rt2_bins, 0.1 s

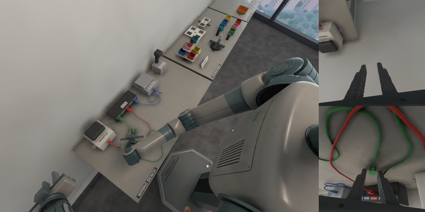R 541 28 21, 48 -53 -69, 74 67 0, 30. L 588 407 310, 71 0 -70, 0 100 0, 30. Base. Camera 265 214 935, 23 -42 -88, -83 -55 4

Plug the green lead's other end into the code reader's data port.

0 128 128 128 128 128 129 255 128 128 128 128 128 128 196 128 128 128
